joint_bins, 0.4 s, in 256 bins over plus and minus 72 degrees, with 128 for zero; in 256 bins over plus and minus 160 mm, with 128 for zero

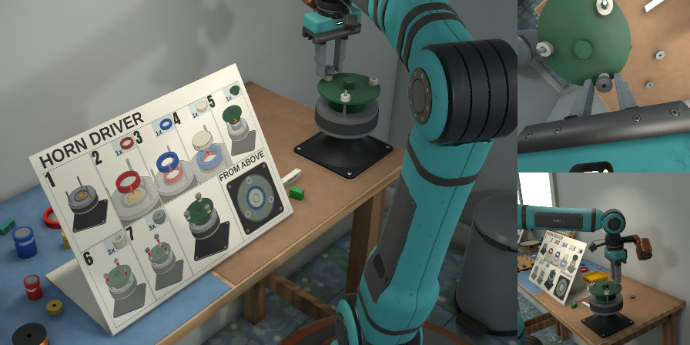R joints 26 -18 115 0 84 -19, 425 -179 179, 0 0 -100, 13 99 0, 33. Base. Camera -501 712 818, 65 -50 -58, -61 -79 0

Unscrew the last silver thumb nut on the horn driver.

128 128 128 128 128 214 77 128 128 128
